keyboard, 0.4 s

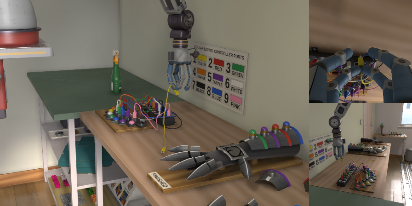R 100 325 1433, 0 100 -9, 57 -7 -82, 26, tips 18 -21 147, 18 21 147, -18 9 145, -18 -8 144. Base. Camera 451, 0 26 96, 100 -1 0

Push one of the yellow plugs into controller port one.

> a59 f2 w73 k5 q1 j11 x1
